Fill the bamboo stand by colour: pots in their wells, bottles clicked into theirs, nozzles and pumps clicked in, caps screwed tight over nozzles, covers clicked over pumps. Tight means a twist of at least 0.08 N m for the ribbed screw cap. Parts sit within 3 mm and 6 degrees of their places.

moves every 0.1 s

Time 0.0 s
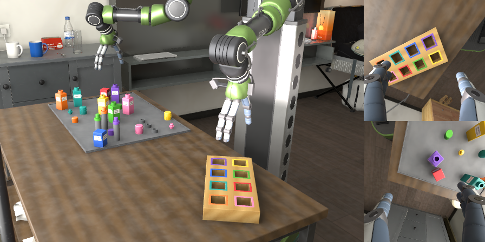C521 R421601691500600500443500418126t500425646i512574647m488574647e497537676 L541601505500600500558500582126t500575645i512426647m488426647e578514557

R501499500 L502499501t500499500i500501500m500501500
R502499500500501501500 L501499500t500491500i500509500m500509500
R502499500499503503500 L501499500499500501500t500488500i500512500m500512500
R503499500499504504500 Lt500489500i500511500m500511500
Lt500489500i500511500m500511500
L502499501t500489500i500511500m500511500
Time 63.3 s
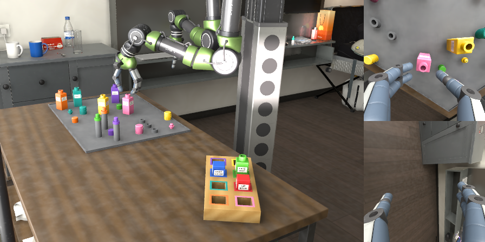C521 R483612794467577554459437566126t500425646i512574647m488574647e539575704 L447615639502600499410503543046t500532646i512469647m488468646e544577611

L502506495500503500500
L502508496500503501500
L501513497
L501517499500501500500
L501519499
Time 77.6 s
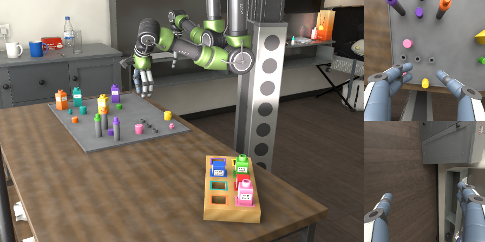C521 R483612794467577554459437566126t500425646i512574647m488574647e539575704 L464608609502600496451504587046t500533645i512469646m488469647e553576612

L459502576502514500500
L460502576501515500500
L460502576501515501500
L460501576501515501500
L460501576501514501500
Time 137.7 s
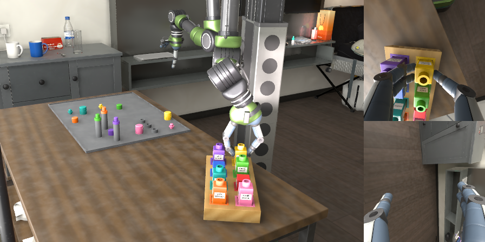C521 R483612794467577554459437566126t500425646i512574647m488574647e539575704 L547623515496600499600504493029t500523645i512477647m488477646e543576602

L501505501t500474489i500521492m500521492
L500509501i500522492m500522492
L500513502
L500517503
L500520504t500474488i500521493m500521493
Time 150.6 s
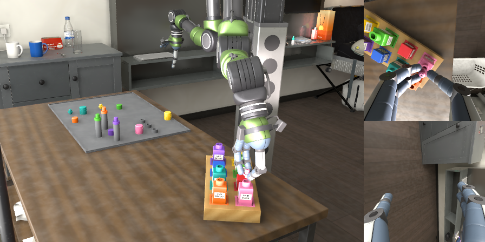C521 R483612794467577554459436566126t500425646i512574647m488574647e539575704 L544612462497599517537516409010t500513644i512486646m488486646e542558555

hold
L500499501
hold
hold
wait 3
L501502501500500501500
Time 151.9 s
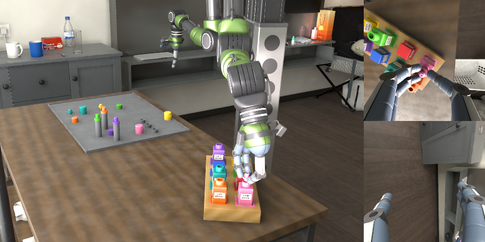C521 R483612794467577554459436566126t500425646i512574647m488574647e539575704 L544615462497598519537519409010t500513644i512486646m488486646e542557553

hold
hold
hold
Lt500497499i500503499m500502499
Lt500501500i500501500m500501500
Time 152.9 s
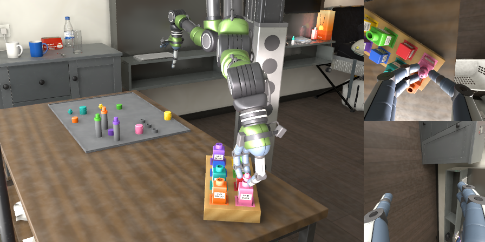C521 R483612794467577554459436566126t500425646i512574647m488574647e539575704 L544615461497598519537519409017t500517644i512482646m488483646e542557553

L501495502495500502500t500502501m500499501
L501494502494500503500t500503501i500499501m500498501
L501493502
L501494501
hold
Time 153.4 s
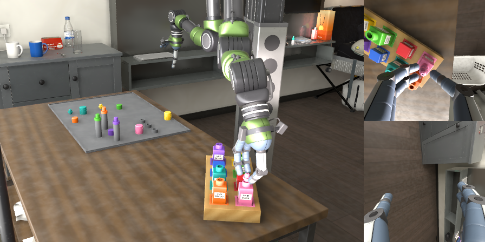C521 R483612794467577554459436566126t500425646i512574647m488574647e539575704 L544613462494599513537515408021t500519645i512481647m488482647e543560557

hold
hold
Lt500497501i500505500m500504500
Lt500496501i500506500m500505500
Lt500495500i500506500m500505500
Lt500494500i500506500m500505500
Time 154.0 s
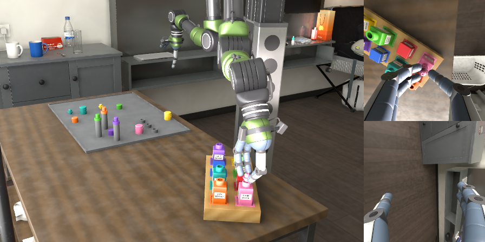C521 R483612794467577554459436566126t500425646i512574647m488574647e539575704 L544613462494599514537515408011t500515646i512487647m488486647e543559557

Lt500494500i500506500m500505500
Lt500494500i500506500m500505500
Lt500500499i500507499m500506499
Lt500496498i500504498m500502499
Lt500492497i500505497m500504498
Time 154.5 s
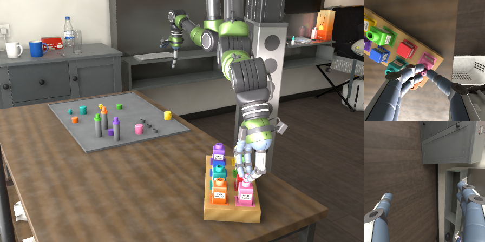C521 R483612794467577554459436566126t500425646i512574647m488574647e539575704 L544613462494599514537515408004t500512646i512491647m488490647e543559556

Lt500491497i500505497
L501500502500499500500i500506497m500505498
L501500502500494500500t500494498
L501501502500488500500
L501502502500482500500
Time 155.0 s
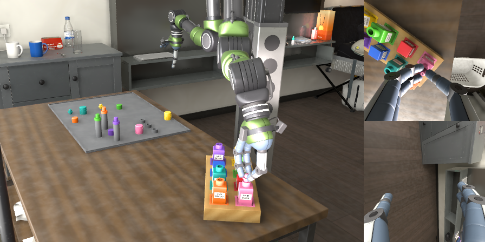C521 R483612794467577554459436566126t500425646i512574647m488574647e539575704 L544613462493599513545515412003t500510645i512490647m488489647e542559556

L501502502500479500500i500507497
L501503502500478500500t500493497i500508497m500507497
L501504502500478500500
L501506502500478500500t500492497m500508497
L501508503500479500500i500509496
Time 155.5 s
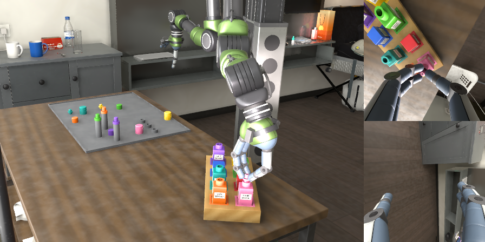C521 R483612794467577554459437566126t500425646i512574647m488574647e539575704 L544614462489599510571515431003t500510645i512490647m488489647e542558555

L501511503500484500500
L500514504501489500500
L500518504501494500500
L500519505t500496499i500507498m500506498
L500519506t500496499i500506498m500505498
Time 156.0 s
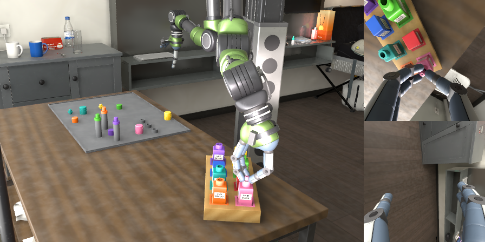C521 R483612795466577554459437566126t500425646i512574647m488574647e539575704 L544615462488599507579514441003t500509645i512490647m488489647e541558554

L500518505
L500514504
L499509503
L499508503
hold
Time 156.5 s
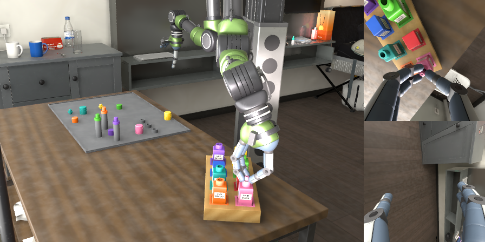C521 R483612794467577554459437566126t500425646i512574647m488574647e539575704 L544615462488599508579514441003t500509644i512490646m488489647e541558554

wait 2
L500507502t500497499i500504499m500503499
L500505502t500503500i500498499m500498499
L500503502t500510501i500492500m500492500
L500501501t500512501i500489500m500490500
L500497501t500512501i500489501m500490501
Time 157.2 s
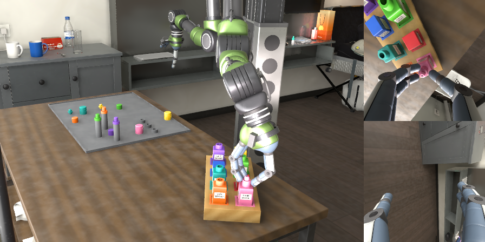C521 R483612794467577554459436566126t500425646i512574647m488574647e539575704 L544616462488599509579515441020t500519645i512482646m488481646e541558554

L500491501t500506500i500494500m500495500
L499481504t500501500i500498500
L495472510
L483470527500503500500m500501500
L470476545500505499500
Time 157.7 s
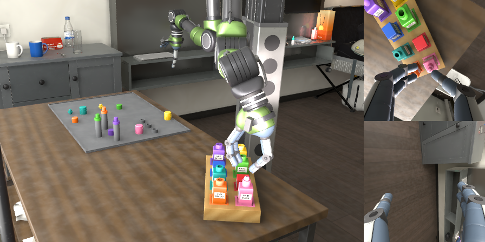C521 R483612794467577554459436566126t500425646i512574647m488574647e539575705 L541607467488599508578515440026t500522645i512478646m488479646e540560557

L460488560500507499500
L456498567500507499500
L454504570500507500500
L454507571500507500500
L454507570500508500500
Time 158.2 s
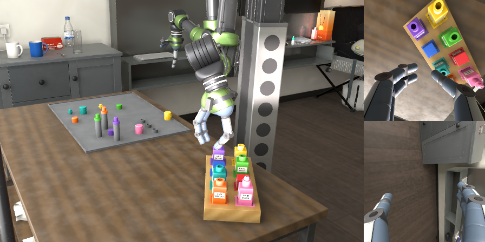C521 R483612794467577554459436566126t500425646i512574647m488574647e539575704 L521607496490599508572513432026t500522645i512478646m488479646e536572581

L454508570500508500500
L454507570500508500500
L454508570500507500500
L454507570500507500500
L454508569500507500500
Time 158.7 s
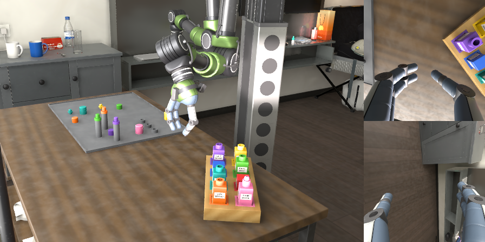C521 R483612794467577554459437566126t500425646i512574647m488574647e539575704 L501610526492599508564511424026t500522645i512478646m488479646e539576603

L454507569500508500500
L454508569501508500500
L454508569501507500500
L454508569500507500500
L454508569500507500500
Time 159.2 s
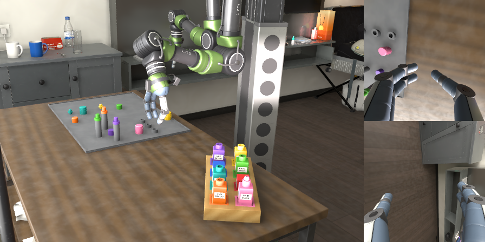C521 R483612794467577554459437566126t500425646i512574647m488574647e539575704 L480613556494600508555509417026t500522645i512478646m488479646e544577611

L453508569500508501500
L453508569499508503500
L454507570498507506500
L455507570498507509500
L455507570499507510500
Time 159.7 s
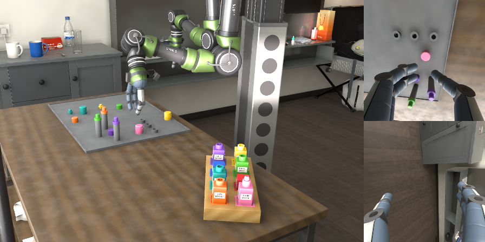C521 R483612794467577554459437566126t500425646i512574647m488574647e539575704 L460616586489599505545509411026t500522645i512478646m488479646e542577610

L454508569500508508500
L453508569501508506500
L453508569502508504500
L453507570502507503500
L454507570502507501500
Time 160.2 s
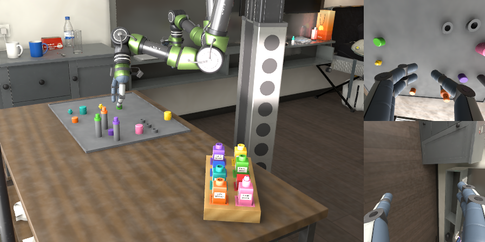C521 R483612794467577554459437566126t500425646i512574647m488574647e539575704 L439620616483598507534512407026t500522645i512478646m488479646e529575613

L454507569501507499500
L454507569501507496500
L455509566500507493500
L461513556498506490500
L470517543498505489500
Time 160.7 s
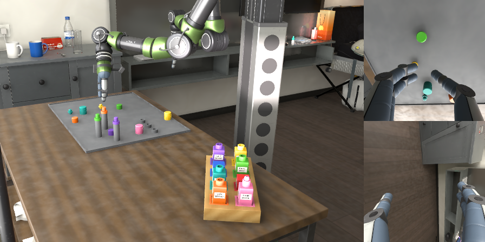C521 R483612794467577554459437566126t500425646i512574647m488574647e539575704 L420625645493600507525508404026t500522645i512478646m488479646e503566626

L483517526498504492500
L493514512
L499508503
L501503500
hold
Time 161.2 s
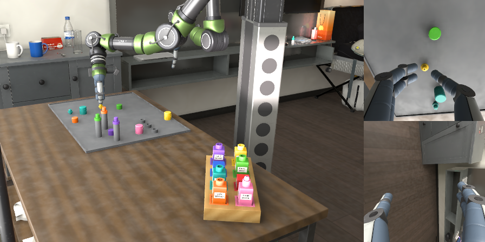C521 R483612794467577554459437566126t500425646i512574647m488574647e539575704 L417629650499600506523506403026t500522645i512478646m488479646e492559632

hold
hold
hold
hold
L501499498
L501500497
